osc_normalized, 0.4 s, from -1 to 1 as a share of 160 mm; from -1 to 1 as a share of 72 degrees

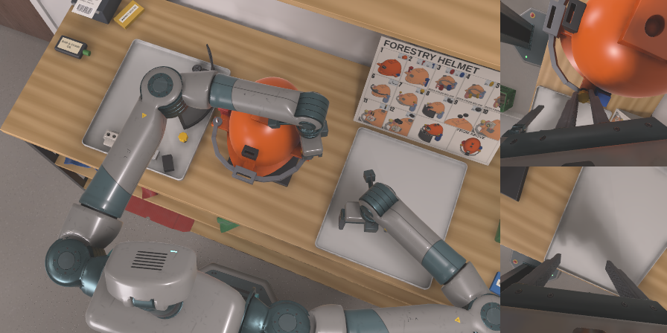R 425 -361 98, 0 0 -100, 25 -97 0, 111. L 547 -156 220, 0 0 -100, 90 44 0, 26. Base. Camera 28 -255 1657, 28 15 -95, 32 -95 -6

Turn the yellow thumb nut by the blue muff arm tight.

[0.000, 0.000, 0.000, 0.000, 0.000, 0.000, -0.73, 0.002, -0.004, -0.001, 0.000, -0.006, -0.674, 0.72, 0.000, 0.000, 0.000]
